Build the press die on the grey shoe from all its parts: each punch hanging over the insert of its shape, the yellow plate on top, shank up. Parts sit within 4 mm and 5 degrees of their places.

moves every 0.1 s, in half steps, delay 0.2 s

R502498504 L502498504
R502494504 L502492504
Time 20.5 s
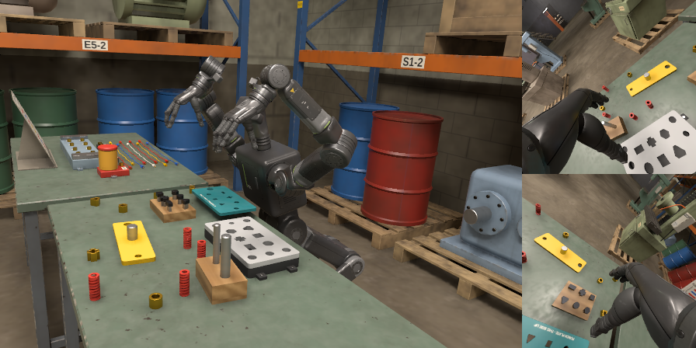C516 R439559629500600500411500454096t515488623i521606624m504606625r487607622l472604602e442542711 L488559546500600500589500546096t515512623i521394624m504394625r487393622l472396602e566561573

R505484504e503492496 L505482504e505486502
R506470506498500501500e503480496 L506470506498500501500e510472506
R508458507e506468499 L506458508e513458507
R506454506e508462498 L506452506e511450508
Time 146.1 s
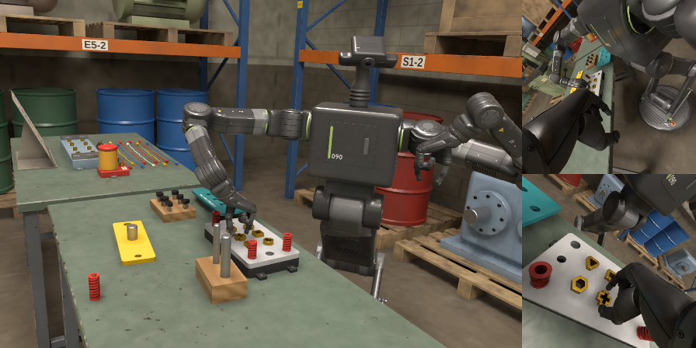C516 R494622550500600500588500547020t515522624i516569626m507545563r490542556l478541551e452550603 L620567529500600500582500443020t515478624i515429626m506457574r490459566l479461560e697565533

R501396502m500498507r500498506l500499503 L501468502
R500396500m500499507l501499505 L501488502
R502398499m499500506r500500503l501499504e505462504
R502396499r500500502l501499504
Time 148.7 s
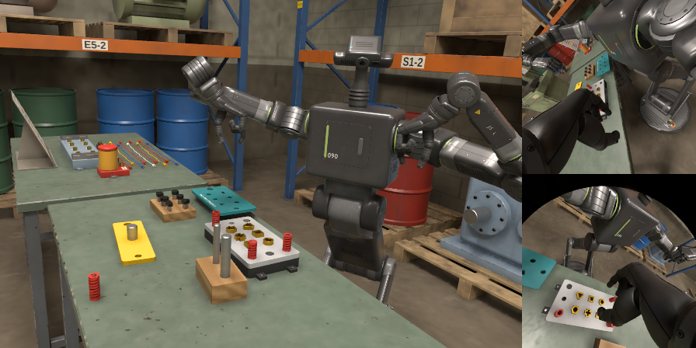C516 R481557571500600500597500526027t515517624i516576626m506543574r490540566l479539560e457527634 L600557521500600500568500426020t515478624i515429626m506457574r490459566l479461560e668562502

B506498423
B506498421
B506499419
B506499417
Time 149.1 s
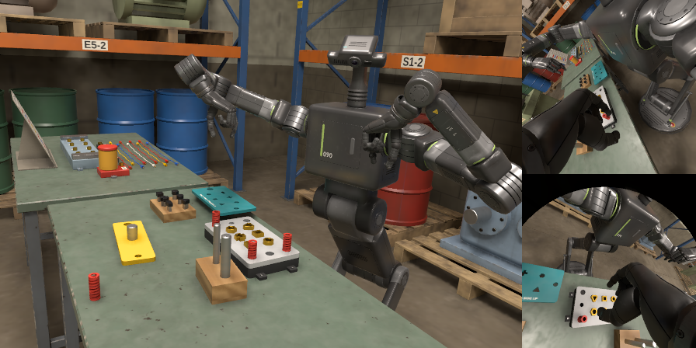C516 R474558590500600500600500506027t515517624i516576626m506543574r490540566l479539560e462527654 L581557518500600500551500414020t515478624i515429626m506457574r490459566l479461560e648562488

B506498420
B506498422
B505498425
B505498428
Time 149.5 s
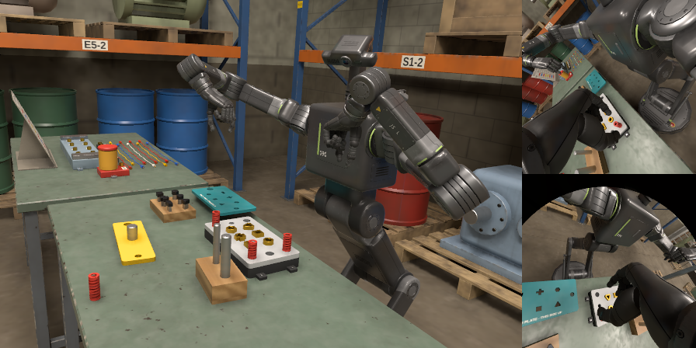C516 R472558619500600500598500479027t515517624i516576626m506543574r490540566l479539560e479527686 L555557520500600500526500404020t515478624i515429626m506457574r490459566l479461560e607562472

B505499433
B504499440
B504499447
B503499455
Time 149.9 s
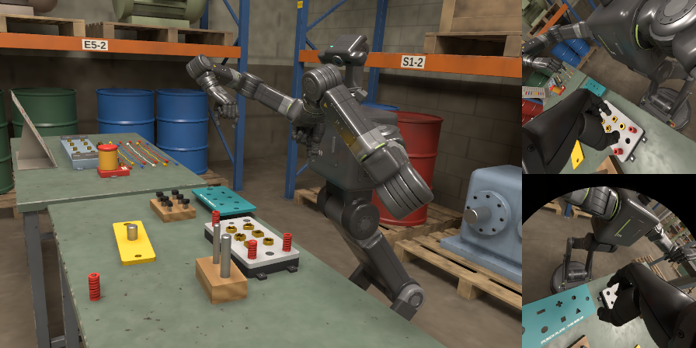C516 R474558638500600500592500461027t515517624i516576626m506543574r490540566l479539560e492527701 L538557526500600500508500400020t515478624i515429626m506457574r490459566l479461560e583562469

B503499463
B502500471
B501500481
B501500490
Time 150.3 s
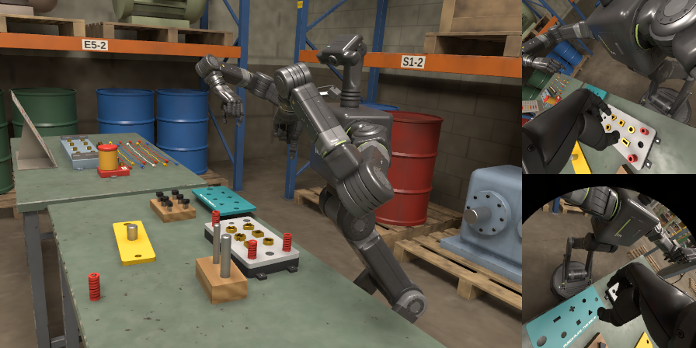C516 R478558651500600500586500450027t515517624i516576626m506543574r490540566l479539560e505527712 L527557532500600500495500400020t515478624i515429626m506457574r490459566l479461560e563562470

hold
hold
hold
hold
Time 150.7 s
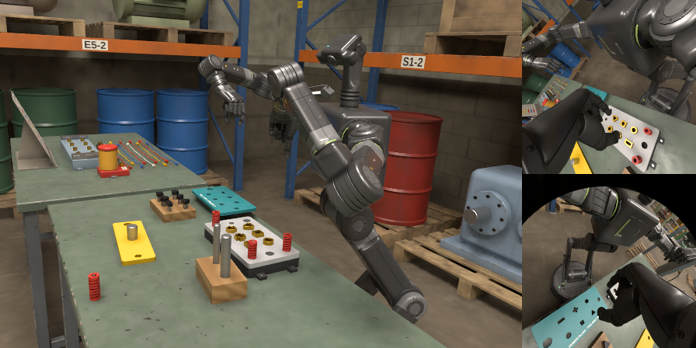C516 R479558654500600500585500447027t515517624i516576626m506543574r490540566l479539560e509527715 L524557533500600500492500400020t515478624i515429626m506457574r490459566l479461560e557562470

hold
R500508500e494522501 L500508500e494514501
R500522500e488548502 L500522500e487534505
R500538500e485566501 L500536500e484550504
R498548501e485574501 L498546501e488556502
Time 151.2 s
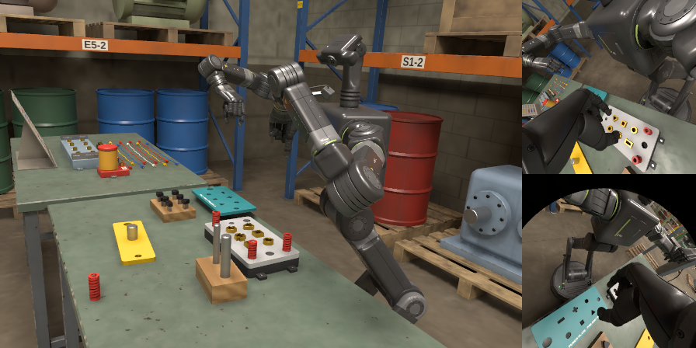C516 R479559653500600500585500447027t515517624i516576626m506543574r490540566l479539560e507532715 L524559533500600500493500400020t515478624i515429626m506457574r490459566l479461560e556565471

R498554501e485578501 L500554500e489562501
R500550500e485572501 L500552500e489558501
R502544499e487566500 L500544500e488552499
R502542499499500498500e487564500 L500542500501500497500e487550500
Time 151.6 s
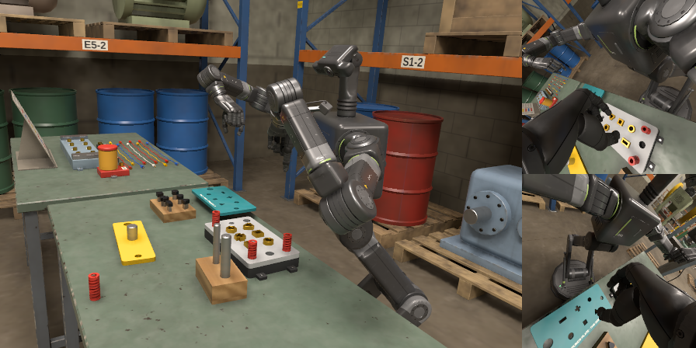C516 R479570653500600500585500447027t515517624i516576626m506543574r490540566l479539560e504548715 L524569533500600500493500400020t515478624i515429626m506457574r490459566l479461560e554578471

R501544502e487562500 L503542501e488550499
R501540502e489558501 L501540502500500500500e488548499
R501536502e488554499 L500536500e487544498
R503540501e487560500 L502540499e487548498
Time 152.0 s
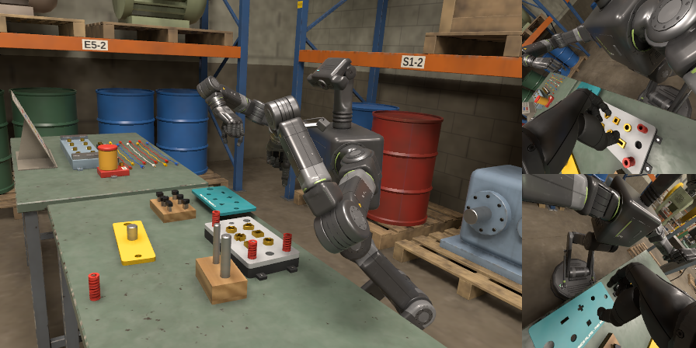C516 R479579653501600500585499447027t515517624i516576626m506543574r490540566l479539560e502561715 L524579533501600500493500400020t515478624i515429626m506457574r490459566l479461560e552588471

R502542499e484566500 L503542501e487550498
R502536499e483562498 L503536501e484546500
R503522501501500502500e482554496 L504524500e479536500
R505508502e486538496 Le481524499
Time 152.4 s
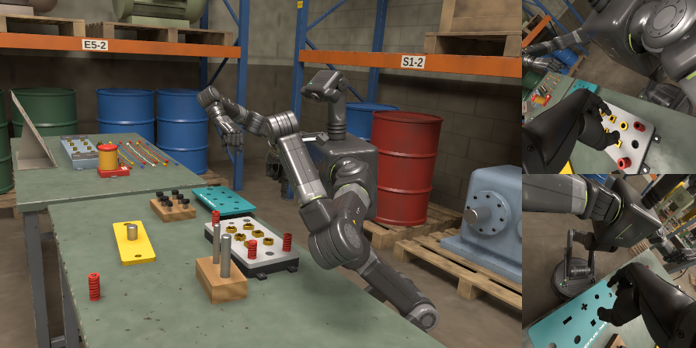C516 R479588653501600500585499447027t515517624i516576626m506543574r490540566l479539560e499574715 L524588533501600500493500400020t515478624i515429626m506457574r490459566l479461560e549598470

Re495514498
L504496503
hold
hold
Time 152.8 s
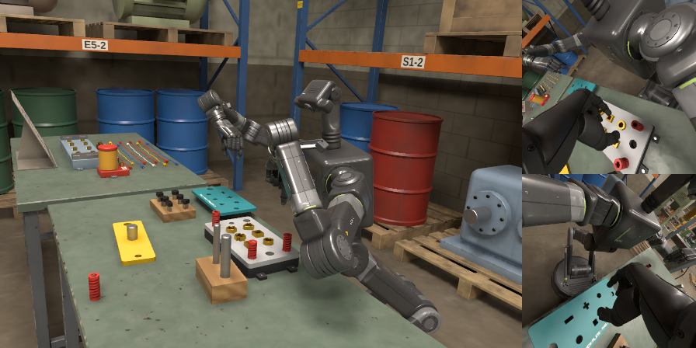C516 R479590653500600500585500447027t515517624i516576626m506543574r490540566l479539560e497578715 L524590533501600500493500400020t515478624i515429626m506457574r490459566l479461560e546601470

hold
Le520484491
L500500500499500503500e544464481
Le555452480
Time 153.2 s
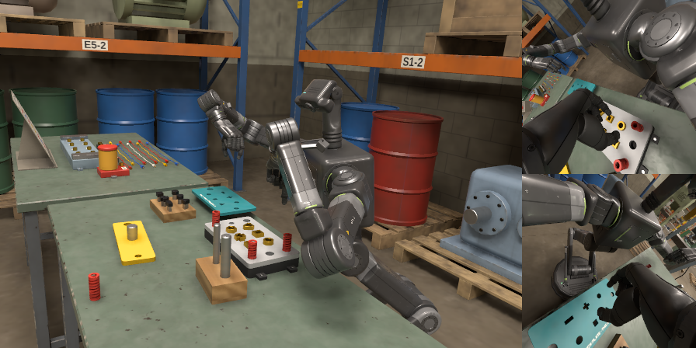C516 R479590654500600500585500447027t515517624i516576626m506543574r490540566l479539560e497578715 L524590533501600500493500400020t515478624i515429626m506457574r490459566l479461560e547601470

L504498500500500500500e551454484
Le547460486
Le538464491
Le533468494
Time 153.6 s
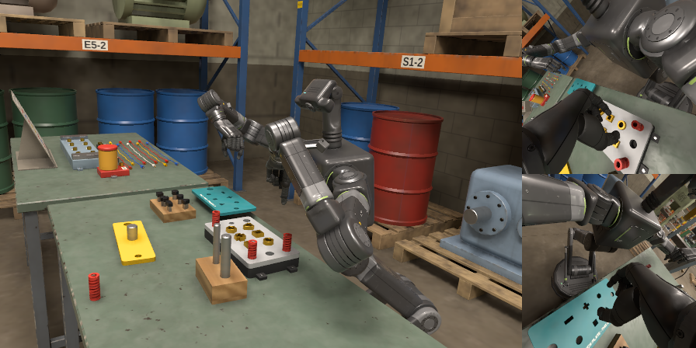C516 R479590653500600500585500447027t515517624i516576626m506543574r490540566l479539560e497578715 L525590533500600499492499400020t515478624i515429626m506457574r490459566l479461560e558590466

L500498500e529470496
Le528472497
Le521478498
Le520478499
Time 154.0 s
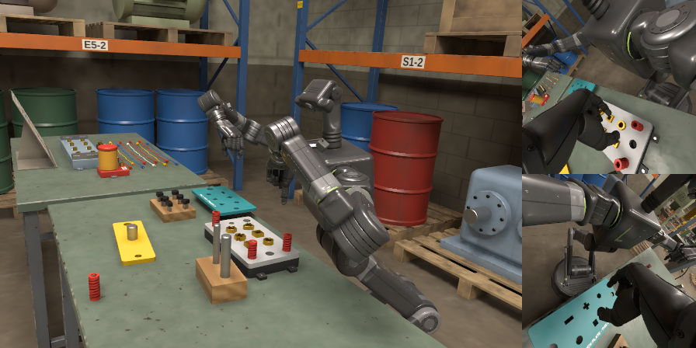C516 R479590653500600500585500447027t515517624i516576626m506543574r490540566l479539560e497578715 L524590533501600500493500400020t515478624i515429626m506457574r490459566l479461560e564584465

Re497504499 Le519480501
Le519482501
Re501500502 Le514484501
Le517482502
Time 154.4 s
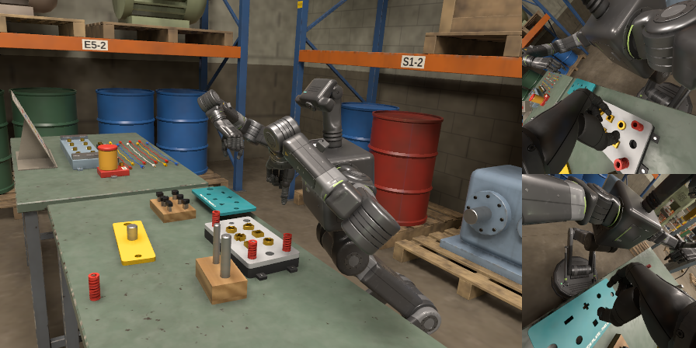C516 R479590653500600500585500447027t515517624i516576626m506543574r490540566l479539560e497578715 L524590533500600500493500400020t515478624i515429626m506457574r490459566l479461560e567580465

Le517482502
hold
Le513484502
Le513484502
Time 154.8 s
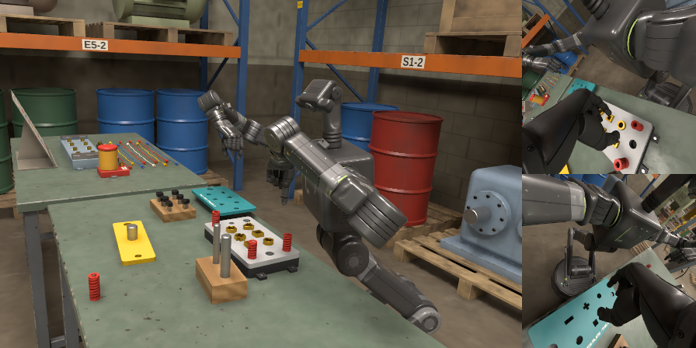C516 R479590653500600500585500447027t515517624i516576626m506543574r490540566l479539560e497578715 L524590533500600500493500400020t515478624i515429626m506457574r490459566l479461560e571576465

Le514480504
Le513484502
Le514480504
Le514480504
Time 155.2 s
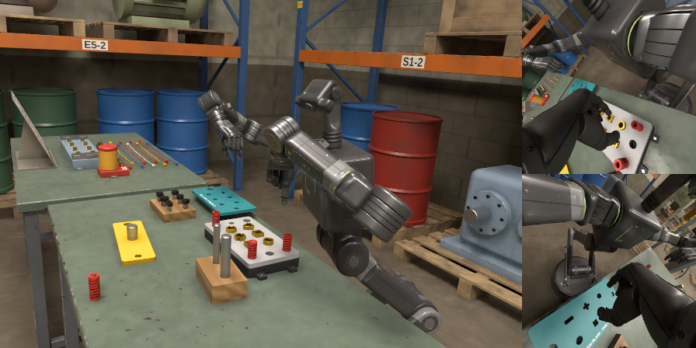C516 R479590653500600500585500447027t515517624i516576626m506543574r490540566l479539560e497578715 L524590533500600500493500400020t515478624i515429626m506457574r490459566l479461560e574572466

hold
hold
hold
hold
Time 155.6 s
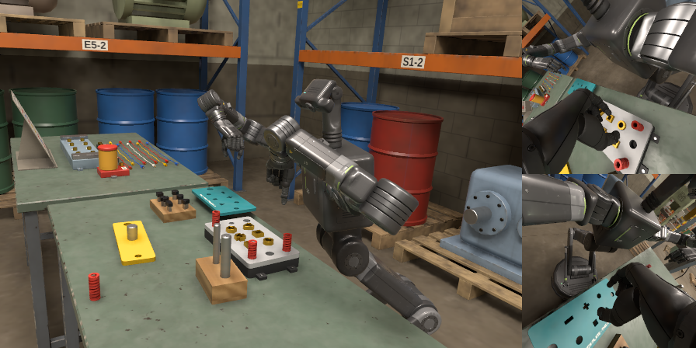C516 R479590653500600500585500447027t515517624i516576626m506543574r490540566l479539560e497578715 L524590533500600500493500400020t515478624i515429626m506457574r490459566l479461560e575569467

L469500485500486500500t500503500i500497500
L436502469500470500500e486504499
L407504454500456500500e477506499
L390504448498448501500e476492502
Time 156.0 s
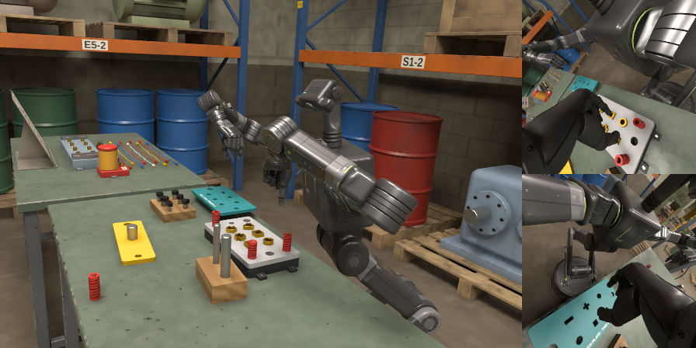C516 R479590654500600500585500447027t515517624i516576626m506543574r490540566l479539560e497578715 L520590531500600500499500400022t515479624i515427626m506457575r490459566l479461560e575570466

L384504444498446501500
L381502443499444503500
L384504444499444503500
L384504444499444503500e459472513
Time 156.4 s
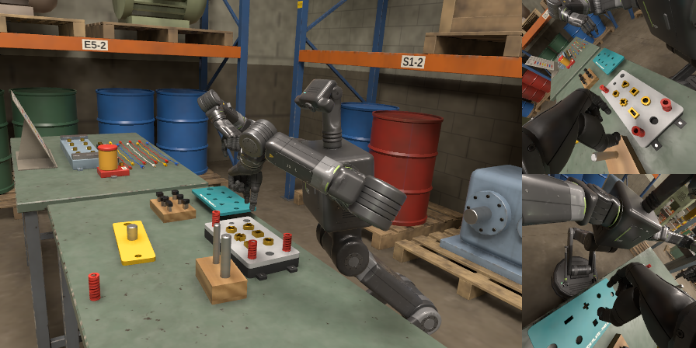C516 R479590653500600500585500447027t515517624i516576626m506543574r490540566l479539560e497578715 L497591520501600500535500406024t515481624i515426626m506457575r490459566l479461560e569568467

L384504444499446503500e454470516
L383502442499444503500e449470518
L384504444499444503500e444468523
L384504444499444503500
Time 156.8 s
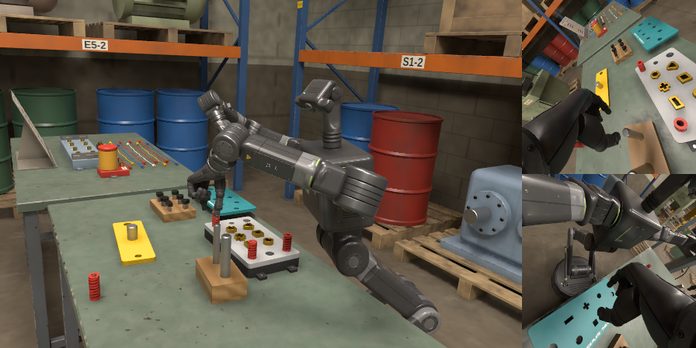C516 R479590653500600500585500447027t515517624i516576626m506543574r490540566l479539560e497578715 L473592508501600500569500427024t515481624i515426626m506457575r490459566l479461560e560563469

L384502444499444503500
L384502444499444503500e422474542
L385502446499444503500
L385504446496444502500
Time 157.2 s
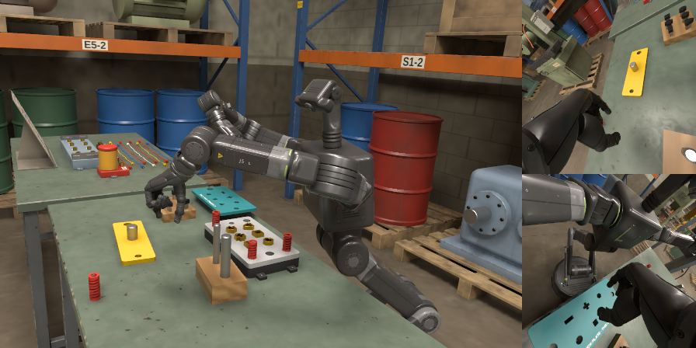C516 R479590653500600500585500447027t515517624i516576626m506543574r490540566l479539560e497578715 L445594494501600501594499465025t515481624i515426626m506457575r490459566l479461560e543556478

L388516447496446502500
L393532448499450503500
L412552459499458503500
L437566470499468503500
